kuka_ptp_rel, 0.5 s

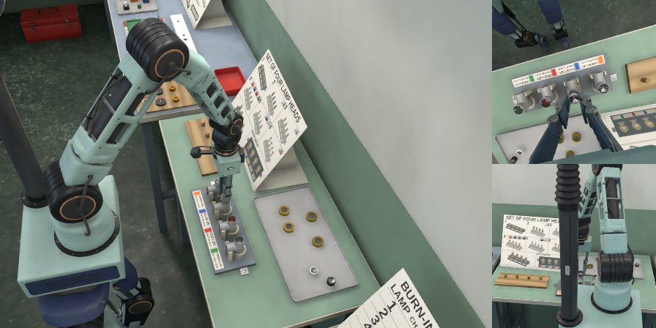R joints -12 33 13 122 -16 28 34, 401 158 118, -1 0 -100, -5 100 0, 22. Torso joints 435. Base. Camera 203 -697 1182, 20 65 -73, 97 -25 4

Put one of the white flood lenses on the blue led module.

PTP_REL {A1 -0.57, A2 1.36, A3 -0.68, A4 -0.04, A5 -0.50, A6 -1.37, A7 0.45}
GRIP(12.6)
